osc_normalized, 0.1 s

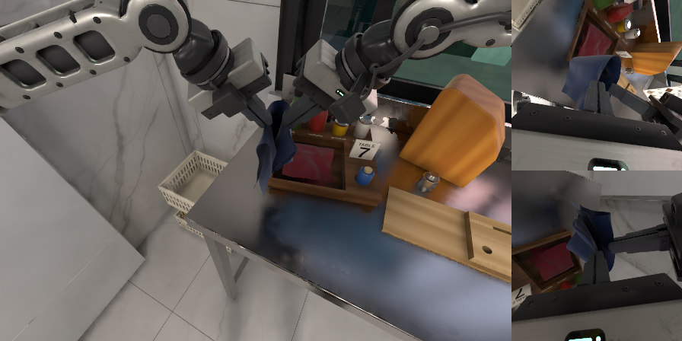R 440 -61 240, 30 51 -80, 4 83 55, 2. L 443 -13 239, 24 -54 -81, -4 -84 55, 2. Base. Head 0 49. Camera 118 -1 473, 66 0 -75, 0 -100 0

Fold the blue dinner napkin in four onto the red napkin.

[0.039, -0.090, -0.003, -0.002, -0.002, -0.035, 1.00, 0.049, -0.092, 0.000, 0.002, 0.002, -0.045, 0.97, 0.000, 0.000, 0.000, 0.000, 0.000]
